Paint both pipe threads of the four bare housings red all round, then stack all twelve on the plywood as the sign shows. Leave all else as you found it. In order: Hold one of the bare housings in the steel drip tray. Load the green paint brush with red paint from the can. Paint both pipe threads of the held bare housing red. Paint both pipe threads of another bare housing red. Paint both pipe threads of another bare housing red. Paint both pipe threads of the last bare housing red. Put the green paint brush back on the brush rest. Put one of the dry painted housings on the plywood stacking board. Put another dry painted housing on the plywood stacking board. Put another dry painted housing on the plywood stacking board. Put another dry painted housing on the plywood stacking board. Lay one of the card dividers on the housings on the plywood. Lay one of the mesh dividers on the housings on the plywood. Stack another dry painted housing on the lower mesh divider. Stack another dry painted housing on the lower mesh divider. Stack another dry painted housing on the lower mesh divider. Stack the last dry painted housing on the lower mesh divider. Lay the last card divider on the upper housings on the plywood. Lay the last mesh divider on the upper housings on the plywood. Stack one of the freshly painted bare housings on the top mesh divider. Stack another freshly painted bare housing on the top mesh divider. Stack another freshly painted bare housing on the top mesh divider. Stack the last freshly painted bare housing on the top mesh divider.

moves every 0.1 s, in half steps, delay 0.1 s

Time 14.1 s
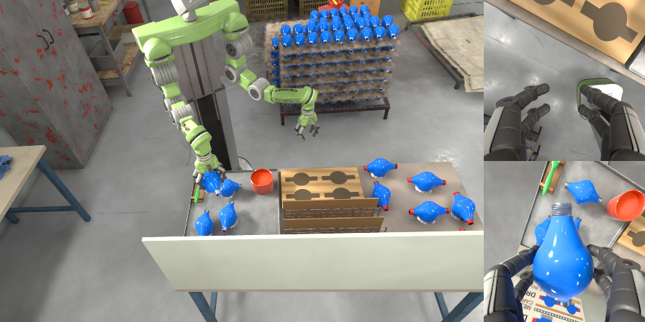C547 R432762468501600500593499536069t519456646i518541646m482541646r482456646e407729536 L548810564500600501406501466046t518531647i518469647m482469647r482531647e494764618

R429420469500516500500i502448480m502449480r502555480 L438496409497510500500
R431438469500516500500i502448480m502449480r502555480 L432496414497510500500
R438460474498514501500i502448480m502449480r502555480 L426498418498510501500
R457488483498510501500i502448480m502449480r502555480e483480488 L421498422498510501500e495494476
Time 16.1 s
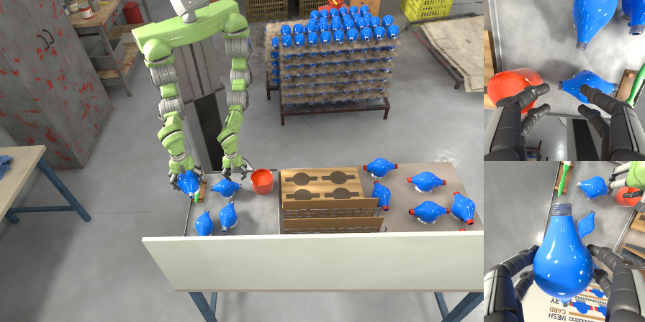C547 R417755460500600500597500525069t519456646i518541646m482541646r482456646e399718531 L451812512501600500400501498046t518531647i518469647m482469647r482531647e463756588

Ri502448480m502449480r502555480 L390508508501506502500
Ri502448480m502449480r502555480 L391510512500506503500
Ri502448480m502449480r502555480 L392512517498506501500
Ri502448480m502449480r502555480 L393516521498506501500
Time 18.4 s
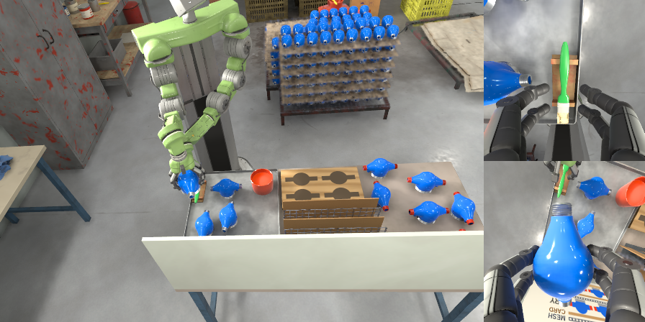C547 R417755460500600500597500525069t519456646i518541646m482541646r482456646e400718532 L402825520500600500400500507046t518531647i518469647m482469647r482531647e441754587

Ri503448480m503449480r503555480 L501500502t500497500i500503500m500503500r500497500
Ri503448480m503449480r503555480 L503514500t500494500i500505500m500505500r500495500
Ri503448480m503449480r503555480 L503530498i500505500m500505500r500495500
Ri503448480m503449480r503555480 L503550498t500494500i500505500m500505500r500495500
Ri503448480m503449480r503555480 L502560499497502500500t500494500i500505500m500505500r500495500
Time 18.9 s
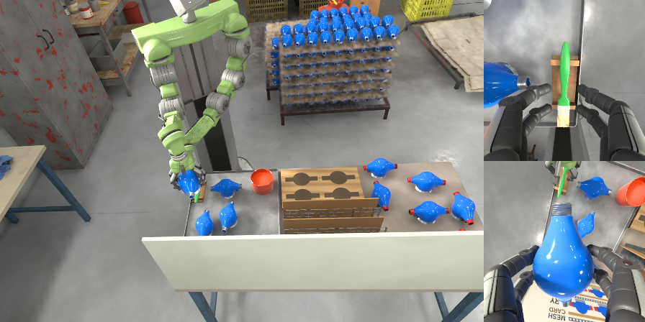C547 R417755460500600500597500525069t519456646i518541646m482541646r482456646e400718532 L402829519500600500400500507036t518526647i518473647m482473647r482527647e441755585

Ri503448480m503449480r503555480 L503554500t500494500i500505500m500505500r500495500
Ri503448480m503449480r503555480 L501536502t500494500i500505500m500505500r500495500
Ri503448480m503449480r503555480 L501518504t500494500i500505500m500505500r500495500
Ri503448480m503449480r503555480 Lt500494500i500505500m500505500r500495500
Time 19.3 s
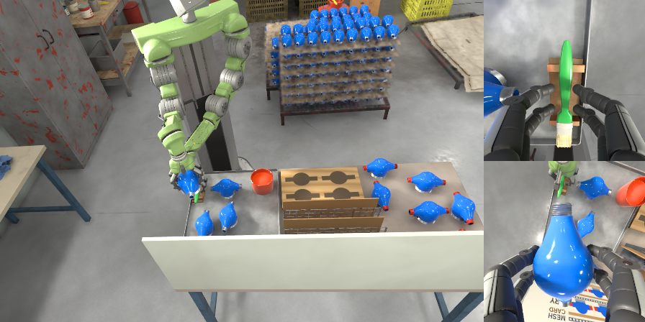C547 R417755460500600500597500525069t519456646i518541646m482541646r482456646e400718532 L403840519500600500400500508022t518517647i518480647m482480647r482520647e440757584

Ri503448480m503449480r503555480 Lt500494500i500505500m500505500r500495500
Ri503448480m503449480r503555480 Lt500494500i500506500m500505500r500495500
Ri503448480m503449480r503555480 Lt500500499i500501500m500505500r500495500
Ri503448480m503449480r503555480 Lm500505500r500495500
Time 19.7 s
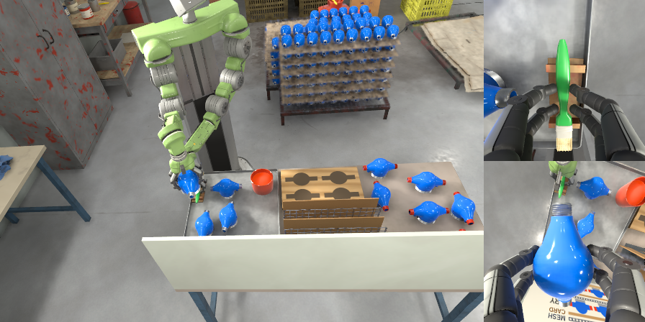C547 R417755460500600500597500525069t519456646i518541646m482541646r482456646e400718532 L403840519500600499400500508016t518514648i518481648m482485647r482515647e440757584

Ri503448480m503449480r503555480 Lm500506500r500494500
Ri503448480m503449480r503555480 Lt500498499i500504498m500502499r500499499
Ri503448480m503449480r503555480 Lt500485494i500522491m500519491r500481491
Ri503448480m503449480r503555480 Lt500473486i500538478m500535477r500465477
Ri503448480m503449480r503555480 L502494503t500465478i500547467m500545465r500455465
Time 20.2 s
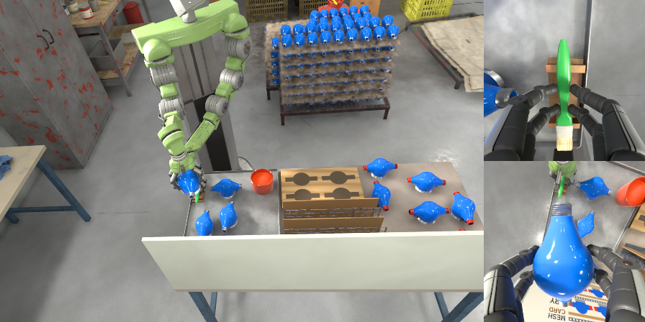C547 R417755460500600500597500525069t519456646i518541646m482541646r482456646e400718532 L403840519500600500400500508014t518514646i518484646m482488646r482512646e440757584

Ri503448480m503449480r503555480 L502480503m500544467r500456467
Ri503448480m503449480r503555480 L502466503t500467479i500546468r500457468
Ri503448480m503449480r503555480 L511458502498498501500
Ri503448480m503449480r503555480 L525458503494496502500
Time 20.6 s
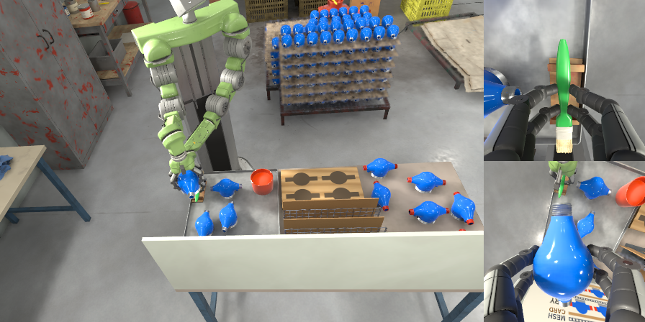C547 R417755460500600500597500525069t519456646i518541646m482541646r482456646e400718532 L403836519500600499400500508012t518512646i518484646m482489646r482511645e442756586

Ri503448480m503449480r503555480 L548458501486492505500
Ri503448480m503449480r503555480 L573456500480488507500
Ri503448480m503449480r503555480 L589454498476486508500
Ri503448480m503449480r503555480 L599454498476484508500
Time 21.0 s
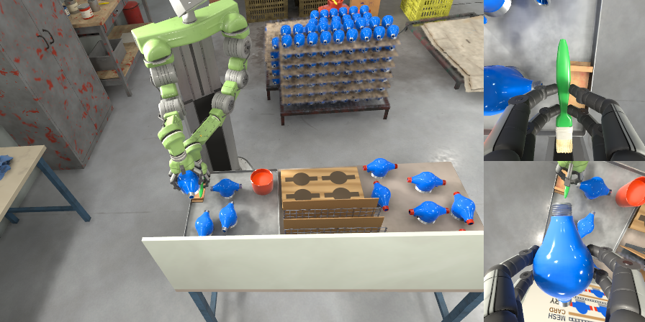C547 R417755460500600500597500525069t519456646i518541646m482541646r482456646e400718532 L414827518496599488400496501012t518512646i518484646m482489646r482511645e452763597

Ri503448480m503449480r503555480 L602456495475484507500
Ri503448480m503449480r503555480 L602458495474484505500
Ri503448480m503449480r503555480 L602458495474484505500
Ri503448480m503449480r504555480 L602460495474486505500
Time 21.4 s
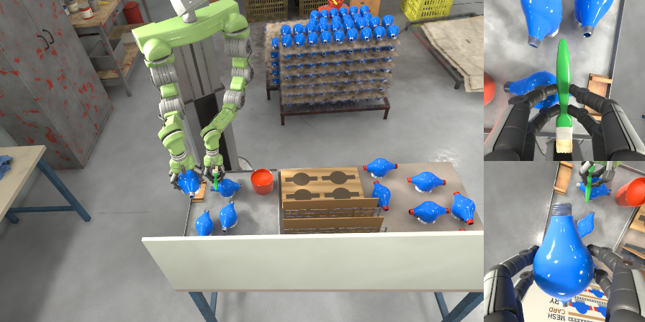C547 R417755460500600500597500525069t519456646i518541646m482541646r482456646e400718532 L438817516493594467401489490012t518512646i518484646m482489646r482511645e464768610

Ri504448480m504449480r504555480 L602460495474486505500
Ri504448480m504449480r504555480 L602462495474484502500
Ri504448480m504449480r504555480 L602464495474484502500
Ri504448480m504449480r504555480 L604464494473484501500
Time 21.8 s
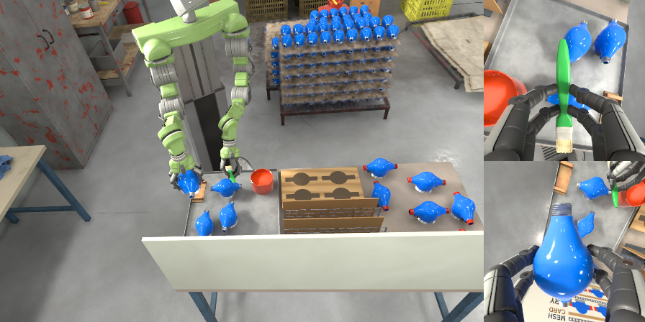C547 R417755461500600500597500525069t519456646i518541646m482541646r482456646e399718532 L459809513494586449403483482012t518512646i518484646m482489646r482511645e470771621

Ri504448480m504449480r504555480 L605464496473484501500
Ri504448480m504449480r504555480 L603466497473484501500
Ri504448480m504449480r504555480 L602470495470484500500
R503494508i504448480m504449480r504555480 L599474495469484499500
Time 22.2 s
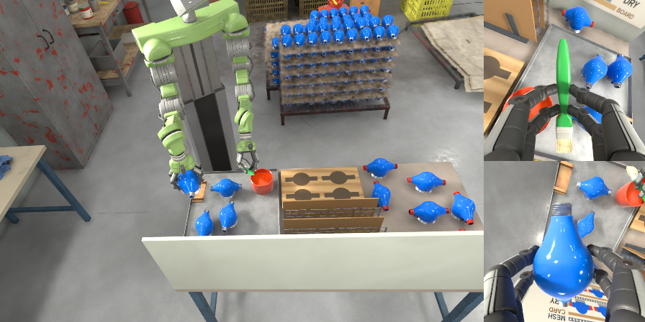C547 R417755460500600500597500525069t519456646i518541646m482541646r482456646e399718532 L481801511500574433406478476012t518512646i518484646m482489646r482511645e473773628

R515498516499496498500i504448480m504449480r504555480 L583482497473484498500
R529506528499492498500i504448480m504449480r504555480 L563494500479488499500
R545516546498488497500i504448480m504449480r504555480 L535514503488492497500
R559522561498484494500i504448480m504449480r504555480 L515538506
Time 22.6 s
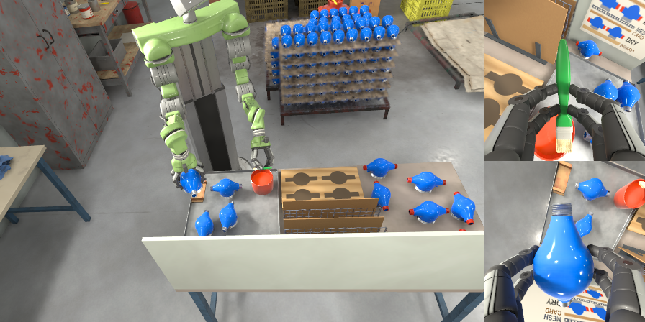C547 R421756464501600499596499528069t519456646i518541646m482541646r482456646e401722536 L494799510506564423408475472012t518512646i518484646m482489646r482511645e474776633

R567528572498480494500i504448480m504449480r504555480 L500556507
R569532578498476494500i504448480m504449480r504555480 L497568510498500501500
R566536583499476496500i504448480m504449480r504555480 L494562509
R563536586501476494500i504448480m504449480r504555480 L496542508
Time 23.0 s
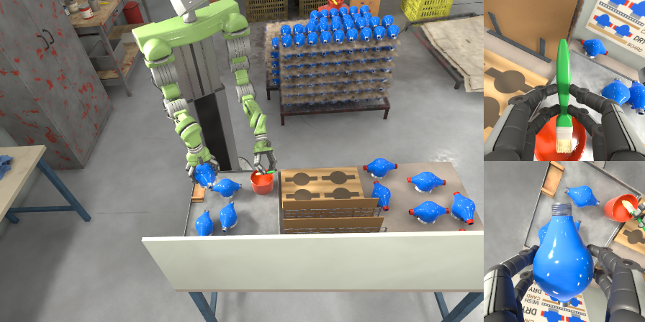C547 R435764478506600498590496542069t519456646i518541646m482541646r482456646e404732548 L495812511507563423408475471012t518512646i518484646m482489646r482511645e473779635

R558538586500476493500i504448480m504449480r504555480 L498506504
R554540587500476493500i504448480m504449480r504555480 L500470500
R548542589502478493500i504448480m504449480r504555480 L503444498
R542544591502478493500i504448480m504449480r504555480 L506434498501498502500
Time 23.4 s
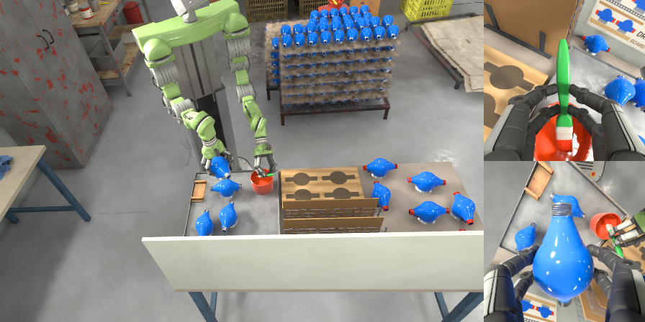C547 R447773496510599498582492557069t519456646i518541646m482541646r482456646e405742560 L495811511507563422408475471012t518512646i518484646m482489646r482511645e473778635

R537548592502476493500i504448480m504449480r504555480e489548558 L512440499506496508500
R533552593501474494500i504448480m504449480r504555480 L517456502508494514500
R527554592502476493500i504448480m504449480r504555480 L525476506513492523500
R523558590502476493500i504448480m504449480r504555480 L531490511516490528500
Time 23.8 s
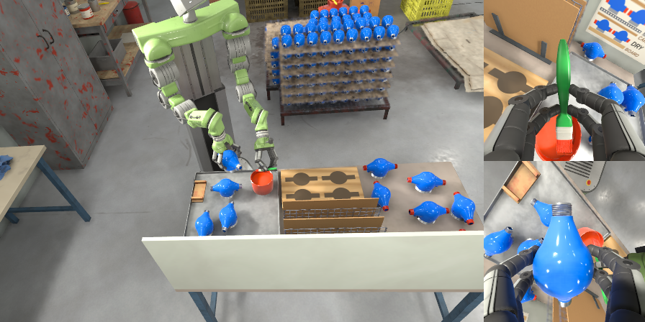C547 R455784515515599501570489570069t519456646i518541646m482541646r482456646e402754572 L497801511505566425411470467012t518512646i518484646m482489646r482511645e475775630

R518562587502478493500i504448480m504449480r504555480 L532496513516488531500
R513568583502478493500i504448480m504449480r504555480e469548551 L532502513517486532500
R506570571502480493500i504448479m504449479r504555479 L532502513519486531500
R502570559502484493500i504448479m504449479r504555479 L534502515519488531500
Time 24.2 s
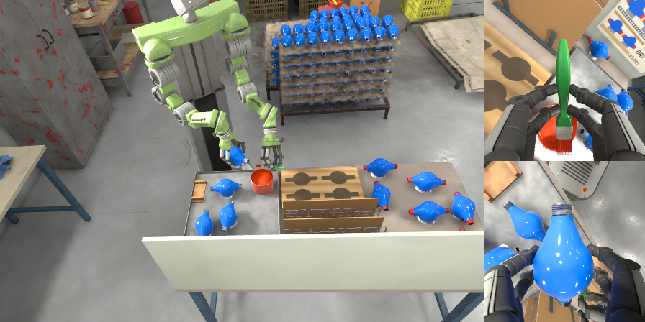C547 R459798533519598505557485581069t519456646i518541646m482541646r482456646e396764583 L504801513495575434423455455012t518512646i518484646m482489646r482511645e479771624

R501558537502490496500i504448480m504449480r504555480 L532504516519488531500
R499542518i504448480m504449480r504555480 L531504514517488532500
R499520506i504448480m504449480r504555480 L521504514515490526500
Ri504448479m504449479r504555479 L509504518513492520500
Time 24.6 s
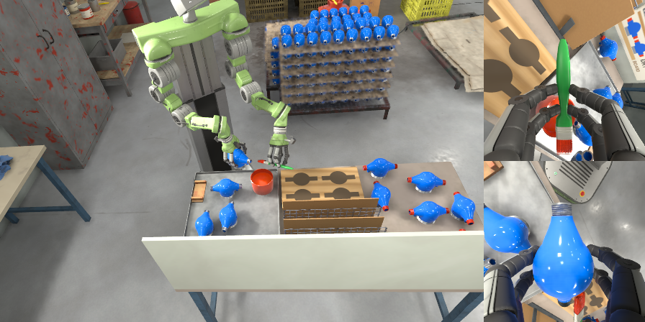C547 R459810539521598507552483584069t519456646i518541646m482541646r482456646e392770586 L511802516482580443439446443012t518512646i518484646m482489646r482511645e484766618

Ri504448479m504449479r504555479 L493504520507494512500
Ri504448480m504449480r504555480 L480502520503496508500
Ri504448480m504449480r504555480 L482500513
Ri504448480m504449480r504555480
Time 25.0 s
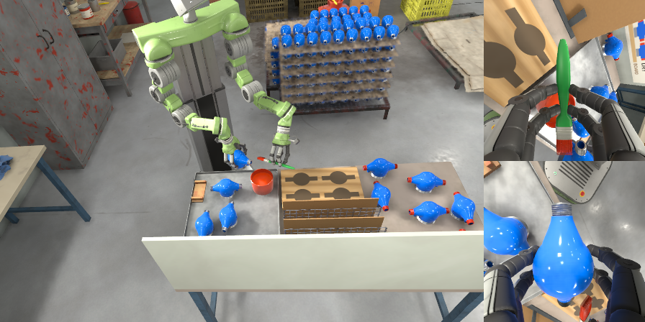C547 R459810539521598507552483584069t519456646i518541646m482541646r482456646e392770586 L509803520478581446446444438012t518512646i518484646m482489646r482511645e484766620

Ri504448479m504449479r504555479
Ri504448479m504449479r504555479
Ri504448479m504449479r504555479
Ri504448480m504449480r504555480 L498498504
